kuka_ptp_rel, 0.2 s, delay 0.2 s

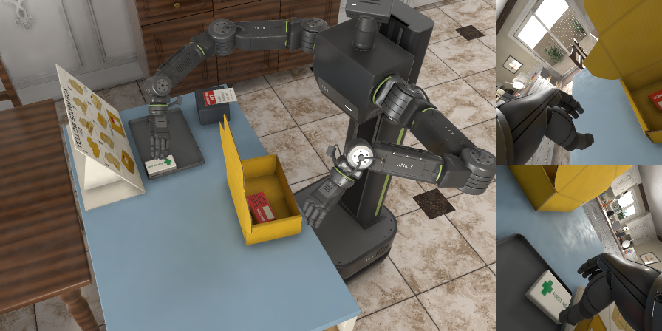R joints 92 37 -103 56 132 -50 -79, 683 -205 906, 30 0 -95, 22 97 7, 67, tips 13 -1 105, 17 79 106, 3 79 105, -11 79 102, -24 80 90. L joints 118 82 -105 124 68 -69 52, 487 332 1013, 10 0 -99, -99 -8 -10, 36, tips 12 -15 105, 18 -64 105, 3 -63 105, -10 -64 102, -23 -66 92. Torso joints 647. Base. Camera 1040 877 2046, -36 -56 -74, -84 55 -1

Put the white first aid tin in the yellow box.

R: PTP_REL {A1 -2.55, A2 -0.15, A3 0.95, A4 -0.86, A5 0.15, A6 0.84, A7 -3.04}
L: GRIP(36.0)
